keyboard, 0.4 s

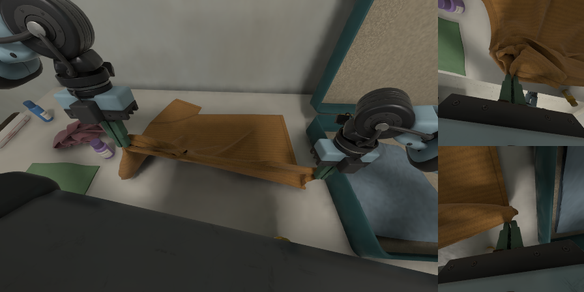R 288 384 176, 0 99 -11, 100 -1 -4, 3. L -226 271 209, -1 98 -20, 100 0 -4, 3. Base. Head 11 54. Camera 492, 0 81 58, 100 0 0

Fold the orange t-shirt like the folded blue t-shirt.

R> d16 r1 w16 e2 z2 L> d17 w34 k1 e2 x3 B -25 -4 1.9
